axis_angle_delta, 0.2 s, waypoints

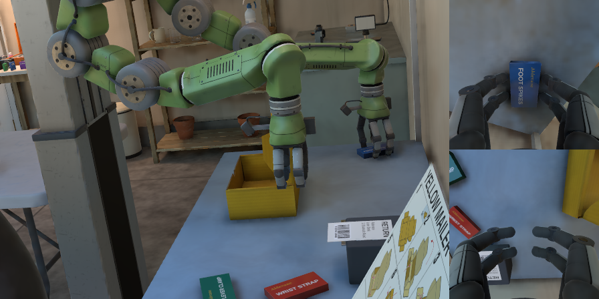R 454 -289 125, 0 0 -100, 0 100 0, 24, tips 18 -20 131, 18 20 130, -18 20 131, -18 -20 130. L 619 217 15, 0 0 -100, -39 92 0, 55, tips 18 36 147, 18 -36 147, -18 -35 147, -18 36 147. Base. Camera 607 -1464 594, -22 93 -30, 97 19 -13

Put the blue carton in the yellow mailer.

right position: 0.0 0.0 0.0; gripper: 2.4; thumb: 0.0 0.0 0.0; index: 0.0 -0.2 0.0; middle: 0.0 0.0 0.0; ring: 0.0 0.0 0.1
left position: -0.1 0.0 -0.1; rotation: 0.00 -0.98 0.22 0.2; gripper: 4.1; thumb: 0.0 -0.8 0.0; index: 0.0 0.7 0.0; middle: 0.0 0.8 0.0; ring: 0.0 -0.7 0.0
base: 0.0 0.0 0.0
